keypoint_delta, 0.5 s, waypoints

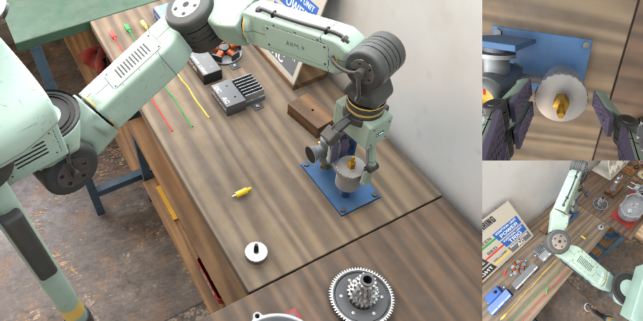R 191 756 622, 0 100 0, 58 0 -81, 64. Base. Camera 1710, -2 77 64, 100 2 0

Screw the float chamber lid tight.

R501500501464500426534500571 B499500500
